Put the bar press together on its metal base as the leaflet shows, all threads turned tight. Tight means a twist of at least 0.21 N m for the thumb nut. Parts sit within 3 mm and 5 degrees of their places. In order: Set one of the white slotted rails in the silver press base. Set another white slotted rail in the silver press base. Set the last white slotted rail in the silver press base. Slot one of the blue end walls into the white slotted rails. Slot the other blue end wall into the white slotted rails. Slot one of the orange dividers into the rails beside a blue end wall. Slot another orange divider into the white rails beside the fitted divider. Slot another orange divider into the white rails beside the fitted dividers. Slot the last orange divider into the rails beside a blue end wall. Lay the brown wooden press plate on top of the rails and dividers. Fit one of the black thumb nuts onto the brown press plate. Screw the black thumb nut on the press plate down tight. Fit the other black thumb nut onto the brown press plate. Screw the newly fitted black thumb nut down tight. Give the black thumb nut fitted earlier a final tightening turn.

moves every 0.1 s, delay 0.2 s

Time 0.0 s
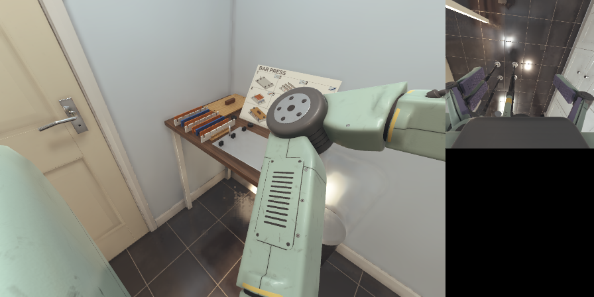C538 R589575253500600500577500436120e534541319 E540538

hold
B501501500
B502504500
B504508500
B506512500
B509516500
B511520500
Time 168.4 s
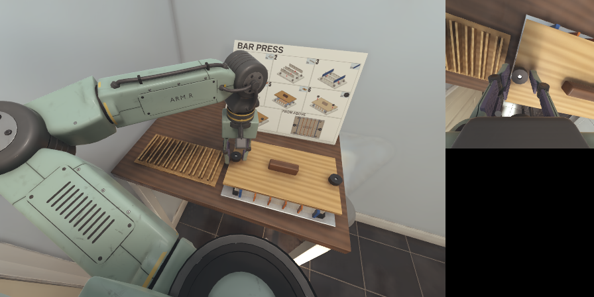C549 R509606334499600500600501497037e430548291 E514550

hold
hold
hold
hold
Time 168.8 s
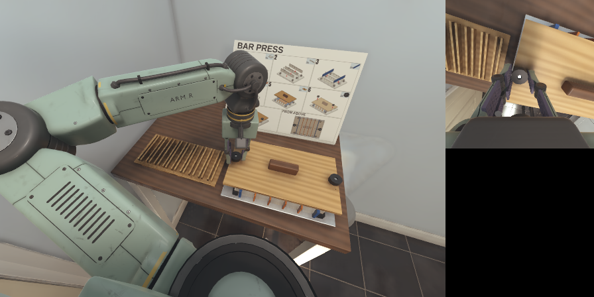C549 R510606334499600500600501497030e430548292 E514550

hold
R500500500500520500500
R500500500500540500500
R499500500500550500500
R499500500500550500500e498521507
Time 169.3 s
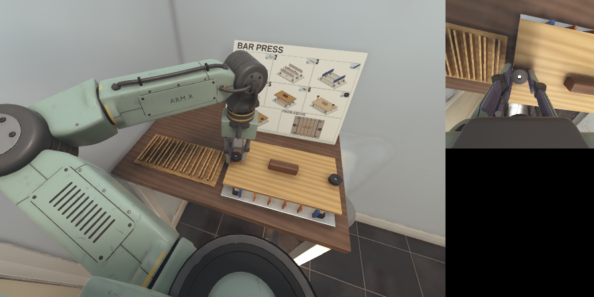C549 R510606334499600500598501479030e430549292 E514550

R499500500500551500500
R500500500500550500500e500514505
R500500500500552500500e500501500
R500500501500551500500e500500500
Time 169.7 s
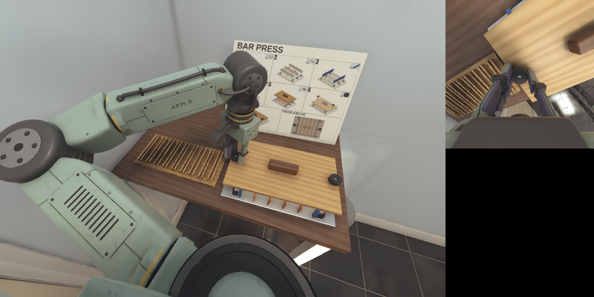C549 R510606334500600500552501415030e429560296 E514550

R500500501500551500500e500496498
R500500501500550500500e500498499
R500500501500550500500e500503501
R500500501500551500500e500500500
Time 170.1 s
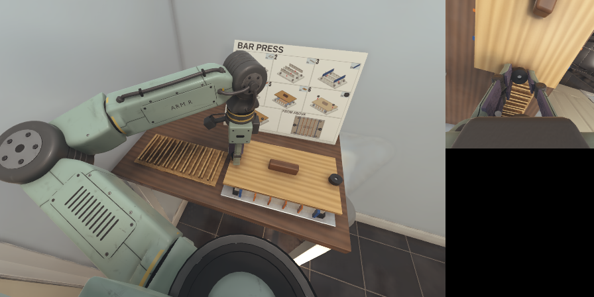C549 R510606334500600501482501402029e429559295 E514550

R500500501500551500500e500503501
R500500501500551500500e500500500
R500500501500548500500e500497499
R500500501500546500500
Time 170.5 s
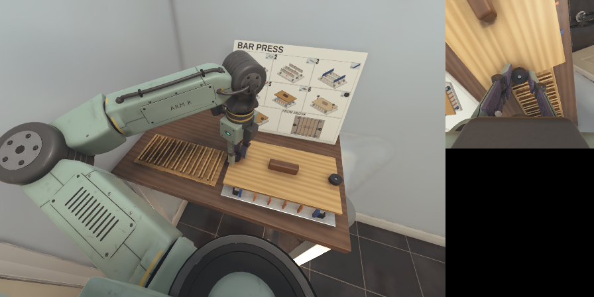C549 R509606334500600500422500438030e429560295 E514550

R500500501500545500500e500499500
R501500501500545500500e500496499
R501500500501546500500e500500500
R501500500500545500500e499498499
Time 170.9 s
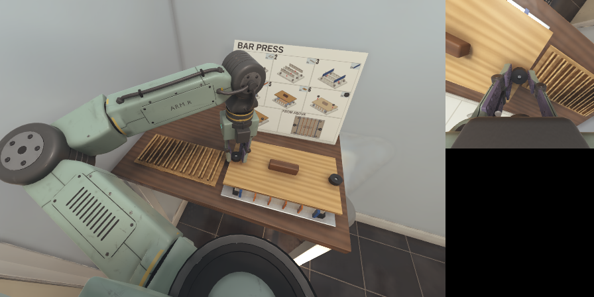C549 R509606334500600500400500497030e429559295 E514550

R500500499499544500500e499498499
R500500498499541500500
R499500498500528500500
hold
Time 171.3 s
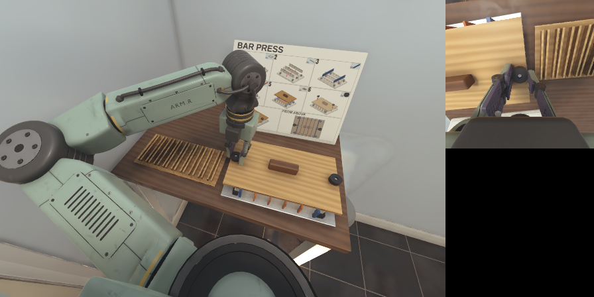C549 R510606334501600500416501554029e429561296 E514550

hold
R499500499499502501500
hold
hold
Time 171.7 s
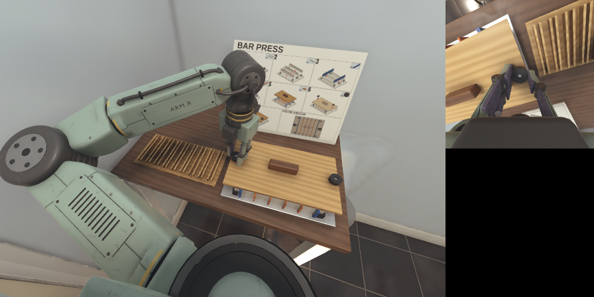C549 R510606334501600500422501562030e429562296 E514550

R499500499500501500510
hold
hold
hold
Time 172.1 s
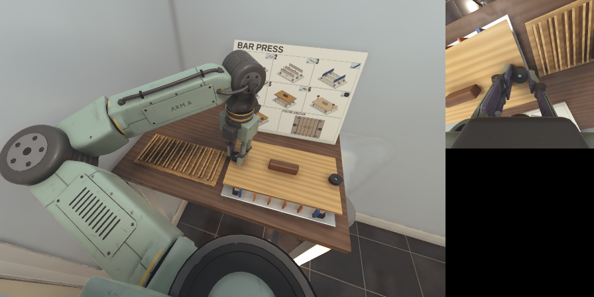C549 R510606334501600500422501563030e429562296 E514550

hold
hold
hold
R500500499
R500500499500496500500
